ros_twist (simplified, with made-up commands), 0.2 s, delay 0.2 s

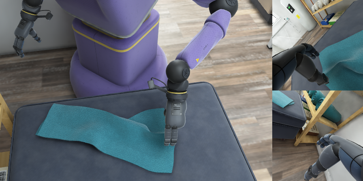R 421 -131 517, 0 0 -100, 100 0 0, 83, tips 17 -11 104, 26 92 107, 7 92 107. L 451 562 533, 1 1 -100, -83 -56 -2, 66, tips 17 1 106, 26 -81 107, 7 -81 107. Camera 923 760 1341, -53 -36 -77, -57 82 0

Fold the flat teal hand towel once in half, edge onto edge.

right_twist: {linear: {x: 0.000, y: 0.001, z: 0.000}, angular: {x: 0.00, y: 0.00, z: 0.00}}
right_gripper: {position: 0.083}
right_thumb: {thumb_x: 0.000, thumb_y: 0.000, thumb_z: 0.000}
right_index: {index_x: 0.000, index_y: 0.000, index_z: 0.000}
right_middle: {middle_x: 0.000, middle_y: 0.000, middle_z: 0.000}
left_twist: {linear: {x: -0.013, y: -0.004, z: 0.000}, angular: {x: 0.00, y: 0.00, z: 0.02}}
left_gripper: {position: 0.066}
left_thumb: {thumb_x: 0.000, thumb_y: 0.000, thumb_z: 0.000}
left_index: {index_x: 0.000, index_y: 0.000, index_z: 0.000}
left_middle: {middle_x: 0.000, middle_y: 0.000, middle_z: 0.000}
